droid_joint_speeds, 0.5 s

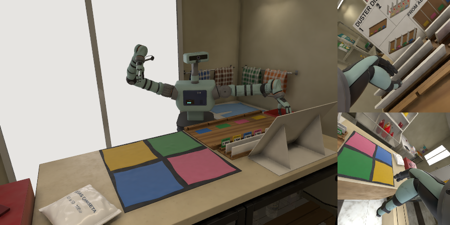R joints 107 85 -44 92 -138 135 163, 441 -332 348, 0 0 -100, 100 0 0, 81, tips 13 -10 103, 18 89 104, 3 90 105. L joints 19 94 4 95 99 -95 72, 465 556 102, 0 0 -100, -83 -56 0, 19, tips 13 -26 103, 18 -57 104, 4 -59 104. Torso joints 264. Base. Camera 1879 75 589, -94 -15 -31, -15 99 -5

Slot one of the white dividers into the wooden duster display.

[0.00, 0.00, 0.00, 0.00, 0.00, 0.00, 0.00, 0.00, 0.000, 0.000, 0.000, 0.000, 0.000, 0.000, 0.000, 0.000, 0.000, -0.10, -0.14, 0.02, 0.03, -0.18, 0.08, -0.02, 0.79, 0.000, -0.002, 0.000, 0.000, 0.003, 0.000, 0.000, 0.003, 0.001, 0.000, 0.000, 0.000, 0.000]
